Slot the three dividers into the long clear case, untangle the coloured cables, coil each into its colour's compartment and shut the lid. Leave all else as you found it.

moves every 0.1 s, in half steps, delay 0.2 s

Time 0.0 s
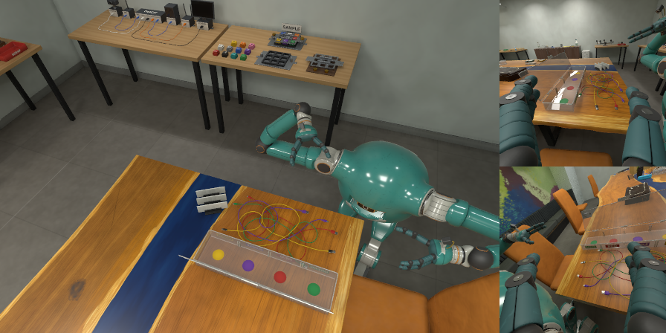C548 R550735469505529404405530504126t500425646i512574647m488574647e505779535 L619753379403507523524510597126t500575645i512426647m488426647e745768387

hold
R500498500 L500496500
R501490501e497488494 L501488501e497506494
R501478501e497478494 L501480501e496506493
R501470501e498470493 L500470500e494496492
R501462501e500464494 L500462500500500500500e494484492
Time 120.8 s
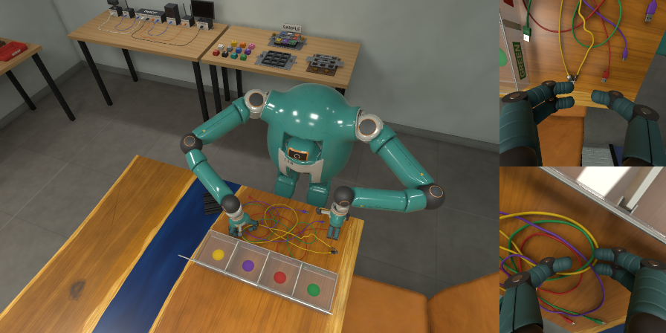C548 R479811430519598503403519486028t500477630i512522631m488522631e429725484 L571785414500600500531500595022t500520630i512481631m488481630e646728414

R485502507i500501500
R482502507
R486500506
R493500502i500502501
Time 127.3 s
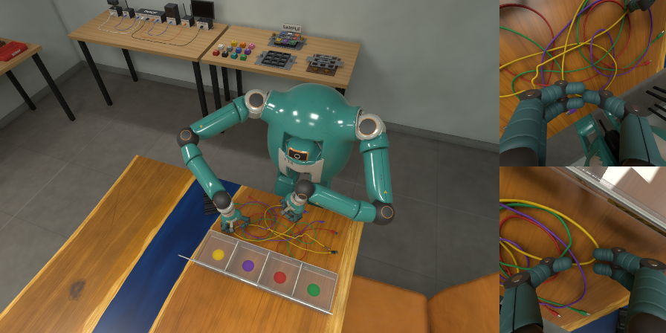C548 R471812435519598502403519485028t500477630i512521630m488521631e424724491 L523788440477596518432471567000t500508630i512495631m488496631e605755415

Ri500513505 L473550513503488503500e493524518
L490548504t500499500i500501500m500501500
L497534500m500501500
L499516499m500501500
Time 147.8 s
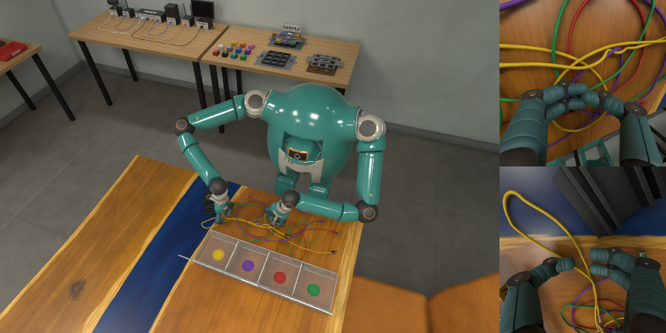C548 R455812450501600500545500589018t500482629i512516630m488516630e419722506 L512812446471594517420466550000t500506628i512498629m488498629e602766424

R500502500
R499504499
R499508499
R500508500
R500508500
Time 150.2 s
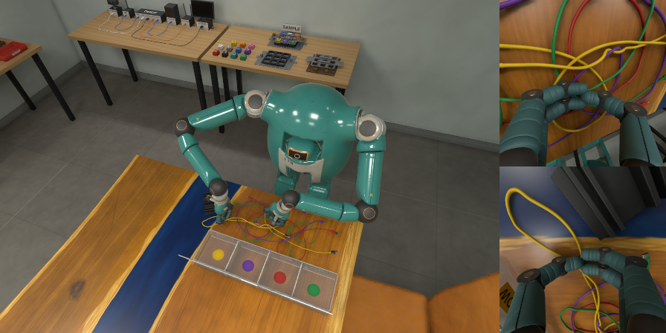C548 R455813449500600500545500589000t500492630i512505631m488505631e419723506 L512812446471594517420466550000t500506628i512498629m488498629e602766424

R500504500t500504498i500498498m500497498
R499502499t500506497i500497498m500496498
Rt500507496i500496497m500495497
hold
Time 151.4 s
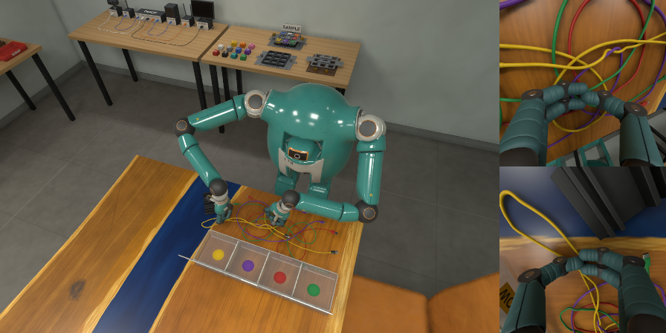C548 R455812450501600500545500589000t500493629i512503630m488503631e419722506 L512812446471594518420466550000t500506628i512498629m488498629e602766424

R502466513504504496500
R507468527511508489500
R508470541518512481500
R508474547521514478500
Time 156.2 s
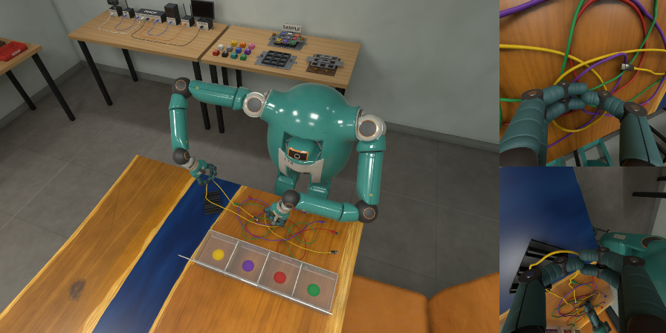C548 R439794495543588519559457568000t500493629i512503630m488503630e418697543 L512812446471594517420466550000t500506628i512498629m488498629e602766424

hold
R480502509496500501500
R463504518492500500500
R455504523490500499500
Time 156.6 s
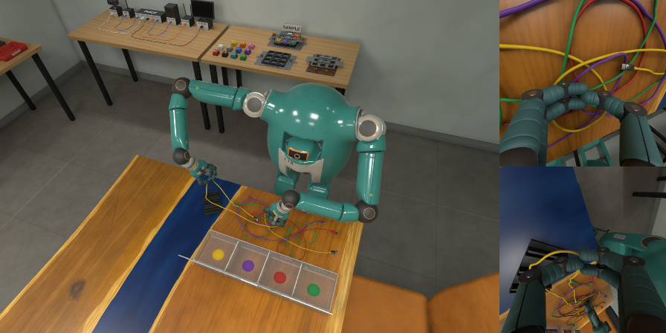C548 R438794496543589518559458568000t500493629i512503630m488503630e418696544 L512812446471594518420466550000t500506628i512498629m488498629e602766424

R452504523490500502500
R452504523490500502500
R452504523490500502500
R451506522490498502500
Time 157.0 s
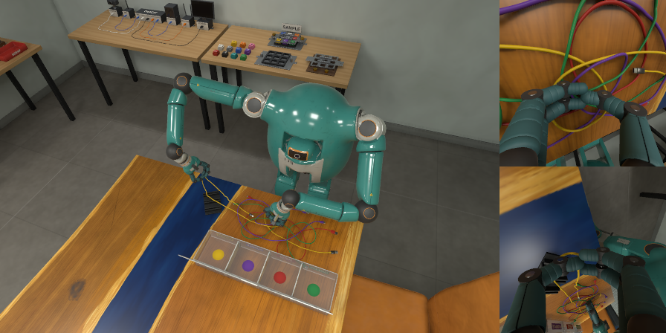C548 R427795501542590511560463571000t500493629i512503630m488503630e419693547 L512812446471594517420466550000t500506628i512498629m488498629e602766424

R451506522490498502500
R451504519490498502500
R449504518490498502500
R449504518490498502500
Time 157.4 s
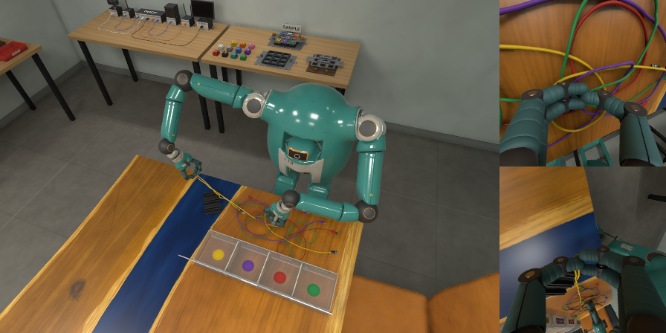C548 R417796506541591505559469575000t500493629i512503630m488503630e420691549 L512812446471594518420466550000t500506628i512498629m488498629e602766424

R448504519492498500500
R449506518492498500500
R451506516490498502500
R458504515493498502500
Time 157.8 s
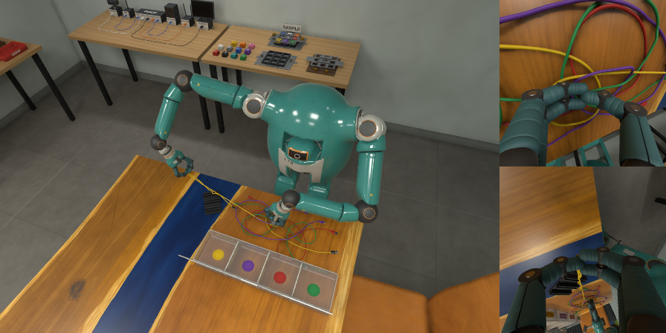C548 R406797510541591499558475578000t500493629i512503630m488503630e420693549 L512812446471594518420466550000t500506628i512498629m488498629e602766424

R468502510496498501500
R482502505
R493500502499500501500
hold
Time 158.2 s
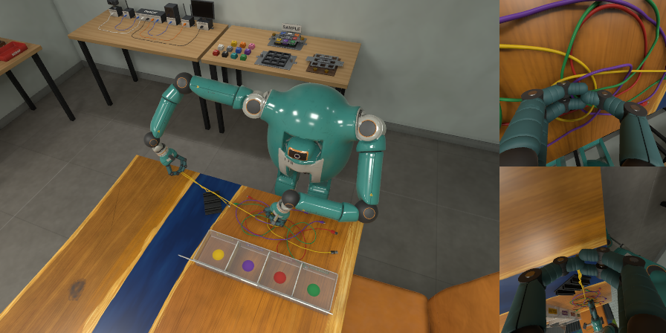C548 R399797512540591496557479580000t500493629i512503630m488503630e419695548 L512812446471594518420466550000t500506628i512498629m488498629e602766424

R500500500
hold
R500498497500498500500
R495488479499492504500
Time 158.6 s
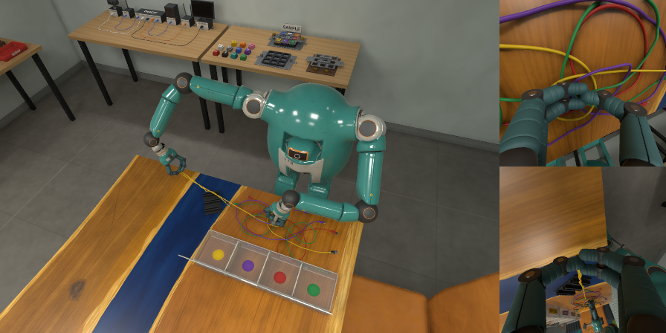C548 R398797512540592495557479580000t500493629i512503630m488503630e419695548 L512812446471594518420466550000t500506628i512498629m488498629e602766424

R488476458497486509500
R484468442496480513500
R483464431496476516500
R483466425496476518500
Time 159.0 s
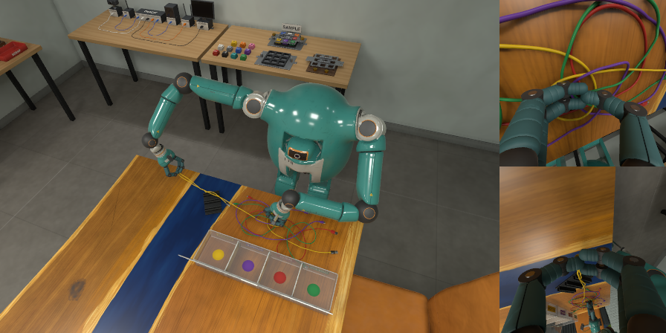C548 R396793504535594497550484585000t500493629i512503630m488503630e419694547 L512812446471594517420466550000t500506628i512498629m488498629e602766424

R485470424496474518500
R489476420496472518500e491510466
R490484418496472518500
R492490417496474518500
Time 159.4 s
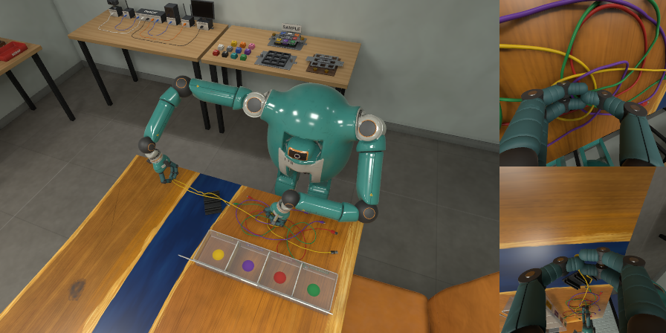C548 R393786487522598501533492594000t500493629i512503630m488503630e418696542 L512812446471594517420466550000t500506628i512498629m488498629e602766424

R492492417496474518500
R495494417496472518500
R495496422496474518500
R495496439496480516500
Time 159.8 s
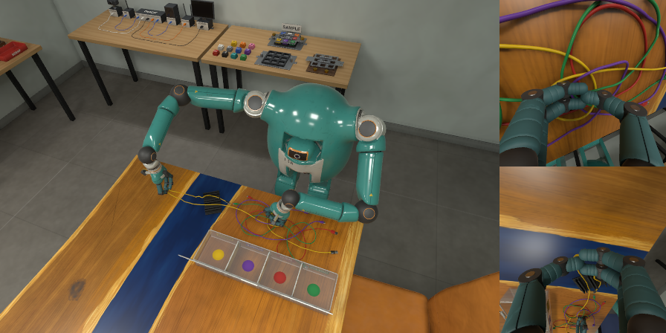C548 R391784469508600501514498599000t500493629i512503630m488503630e416701532 L512812446471594517420466550000t500506628i512498629m488498629e602766424

R497496460499488510500
R497498480499494504500
hold
hold
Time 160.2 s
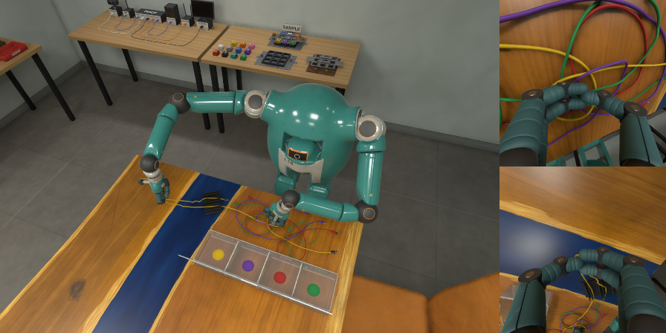C548 R390783459500600500503500600000t500493629i512503630m488503630e415704525 L512812446471594517420466550000t500506628i512498629m488498629e602766424

hold
hold
hold
R509478503500492500500
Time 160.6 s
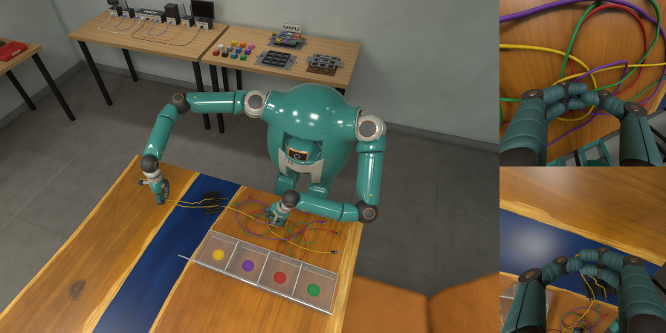C548 R390783459500600500503500600000t500493629i512503630m488503630e415704526 L512812446471594517420466550000t500506628i512498629m488498629e602766424

R517454505500484500500
R524434510500478500500
R527424510500474500500
R528420508500474500500
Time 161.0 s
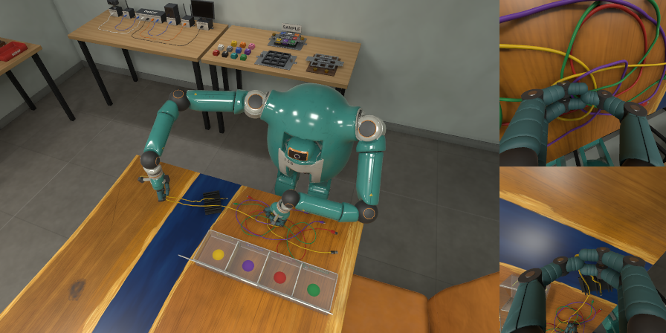C548 R393774460500600500492500600000t500493629i512503630m488503630e416699529 L512812446471594517420466550000t500506628i512498629m488498629e602766424

R528420505500474500500
R530420498499470501500
R531422491496468504500
R534424485489466509500
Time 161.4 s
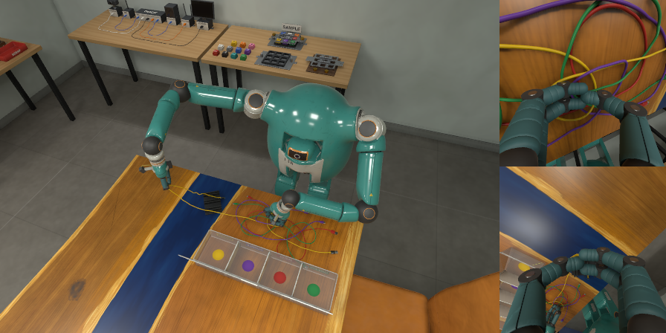C548 R400756461499600499471501596000t500493629i512503630m488503630e417693534 L512812446471594517420466550000t500506628i512498629m488498629e602766424

R535426478482464513500
R535428473480464514500
R535432467480464514500
R533434466479464513500i500496498
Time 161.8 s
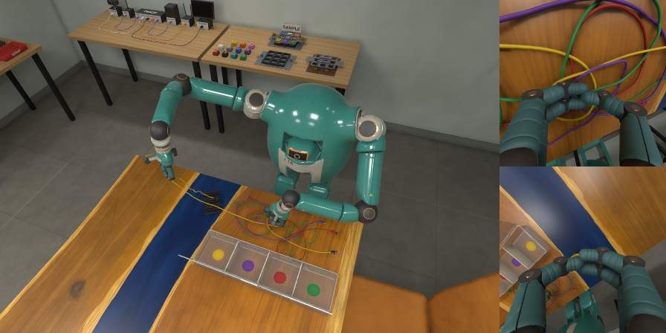C548 R407740456491599486447507584000t500494629i512503630m488501629e419688538 L512812446471594517420466550000t500506628i512498629m488498629e602766424

R531438468480468512500
R524450476486474509500
R515468484492484506500
R508486491494492503500
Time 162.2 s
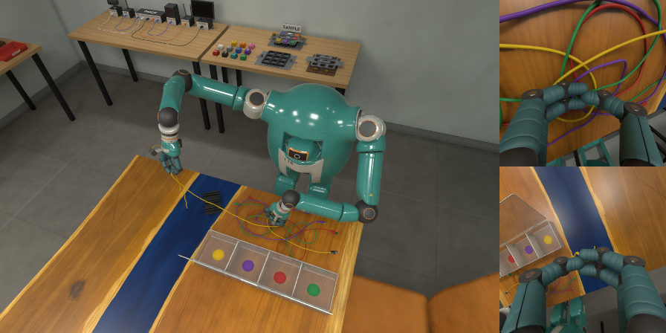C548 R414726449487595471427511568000t500494629i512503630m488501629e420685539 L512812446471594517420466550000t500506628i512498629m488498629e602766424

hold
hold
hold
hold
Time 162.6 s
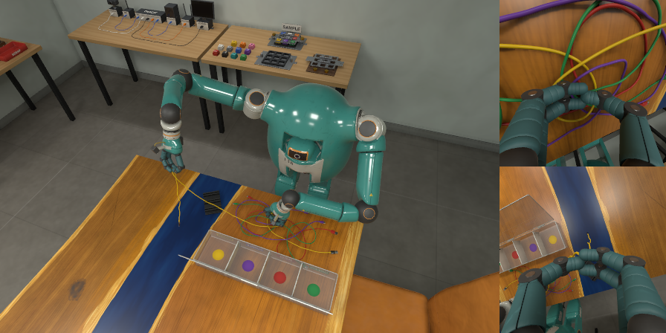C548 R415725448487594468425512565000t500494629i512503630m488501629e420685539 L512812446471594517420466550000t500506628i512498629m488498629e602766424

hold
R497502500
hold
hold
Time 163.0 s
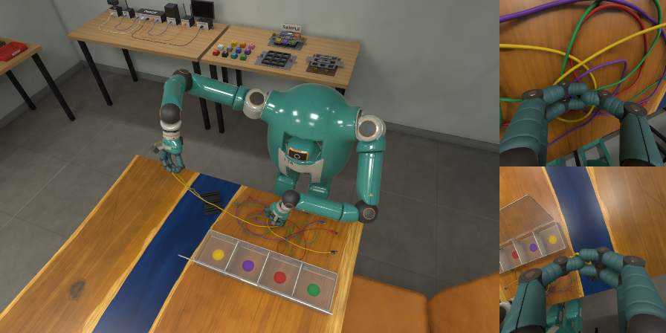C548 R415725448487594468425512565000t500494629i512503630m488501629e420685539 L512812446471594517420466550000t500506628i512498629m488498629e602766424

hold
hold
hold
hold
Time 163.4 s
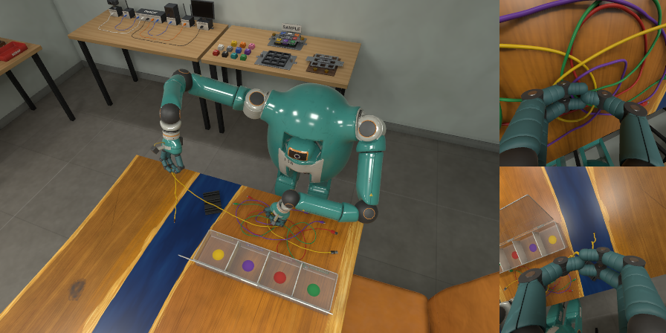C548 R415725448487594468425512565000t500494629i512503630m488501629e420685539 L512812446471594517420466550000t500506628i512498629m488498629e602766424

hold
hold
hold
hold
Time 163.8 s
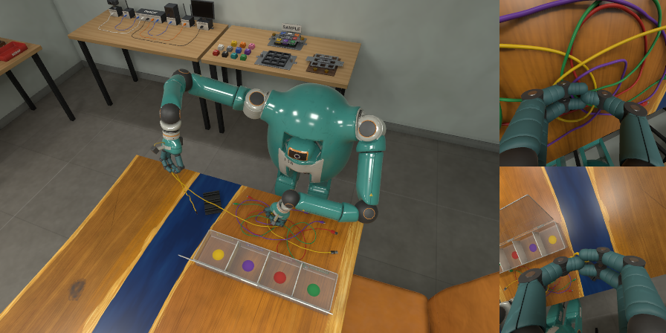C548 R415725448487594468425512565000t500494629i512503630m488501629e420685539 L512812446471594517420466550000t500506628i512498629m488498629e602766424

hold
hold
hold
hold
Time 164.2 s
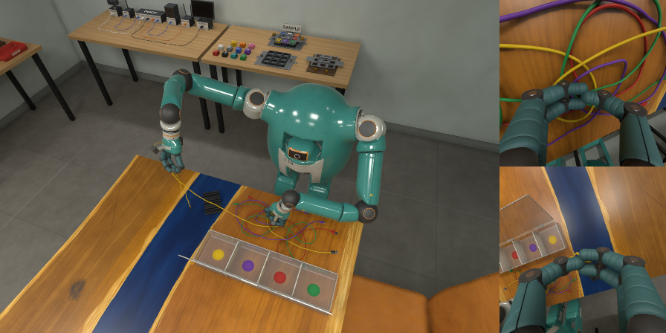C548 R415725448487594468425512565000t500494629i512503630m488501629e420685539 L512812446471594517420466550000t500506628i512498629m488498629e602766424

hold
hold
hold
hold
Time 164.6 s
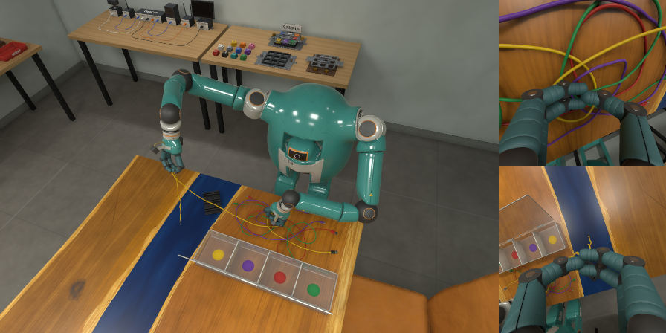C548 R415725448487594468425512565000t500494629i512503630m488501629e420685539 L512812446471594518420466550000t500506628i512498629m488498629e602766424

hold
hold
hold
hold
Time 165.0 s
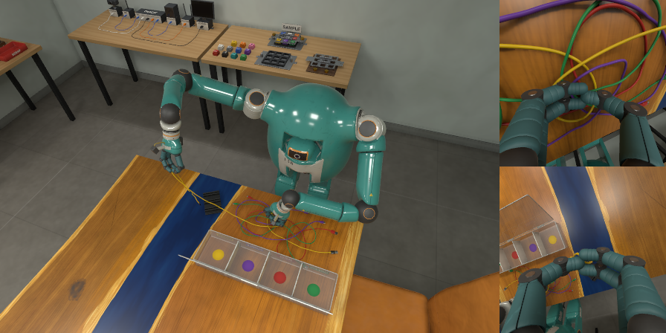C548 R415725448487594468425512565000t500494629i512503630m488501629e420685539 L512812446471594517420466550000t500506628i512498629m488498629e602766424

hold
hold
hold
hold
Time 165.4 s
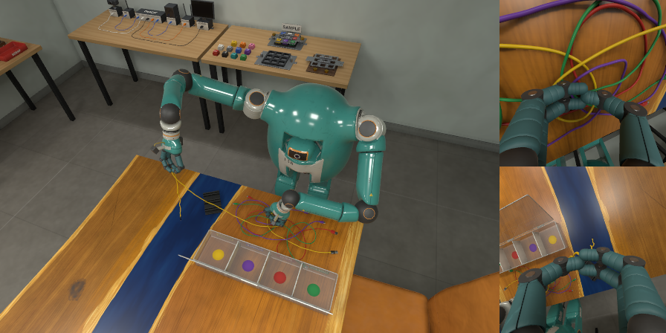C548 R415725448487594468425512565000t500494629i512503630m488501629e420685539 L512812446471594517420466550000t500506628i512498629m488498629e602766424

hold
hold
hold
hold
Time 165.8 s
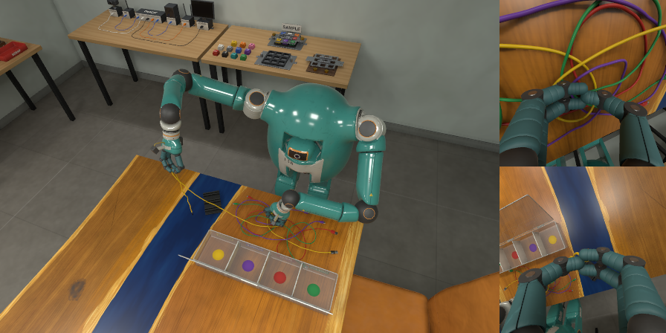C548 R415725448487594468425512565000t500494629i512503630m488501629e420685539 L512812446471594517420466550000t500506628i512498629m488498629e602766424

hold
hold
hold
hold
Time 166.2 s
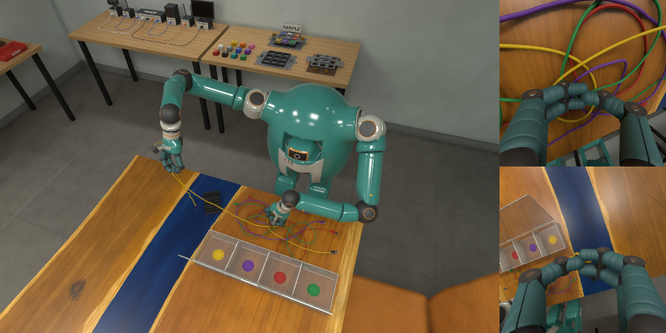C548 R415725448487594468425512565000t500494629i512503630m488501629e420685539 L512812446471594517420466550000t500506628i512498629m488498629e602766424

hold
hold
hold
hold
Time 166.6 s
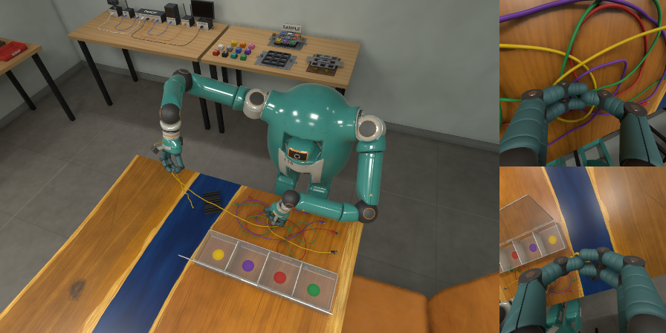C548 R415725448487594468425512565000t500494629i512503630m488501629e420685539 L512812446471594517420466550000t500506628i512498629m488498629e602766424

hold
hold
hold
hold
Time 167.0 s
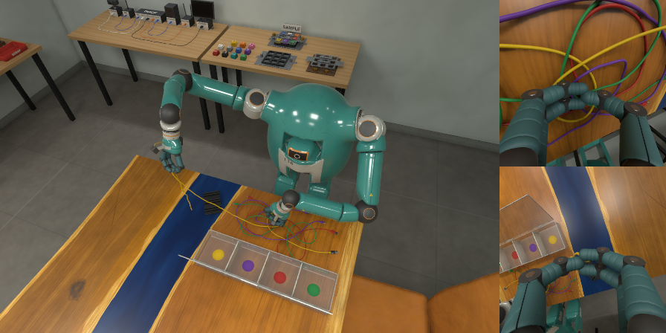C548 R415725448487594468425512565000t500494629i512503630m488501629e420685539 L512812446471594517420466550000t500506628i512498629m488498629e602766424

hold
hold
hold
L499482501
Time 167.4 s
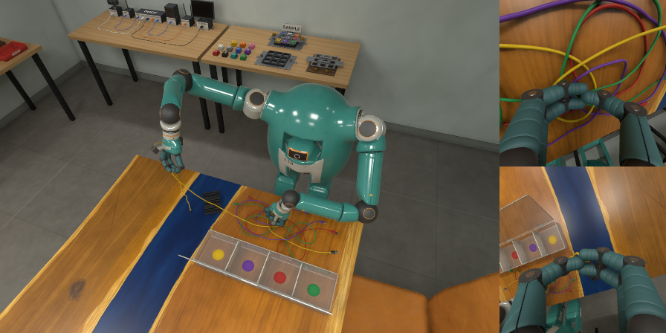C548 R415725448487594468425512565000t500494629i512503630m488501629e420685539 L512812446471594517420466550000t500506628i512498629m488498629e602766424

L499456501
L503438497
L514434494t500498499
L537438482
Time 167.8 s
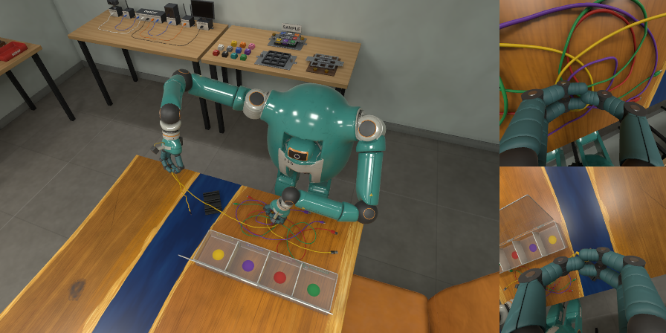C548 R414725448487594468425512565000t500494629i512503630m488501629e420685539 L512804446471594518420466550000t500506628i512498630m488498630e601764422

R501498499 L556446471t500499500i500500499m500500501e551470477
R510482496493494507500 L570454465i500499500e568468479
R517462494485488513500 L577458464e576470485
R524442490476484519500 L580462463t500499500m500500499e578472489
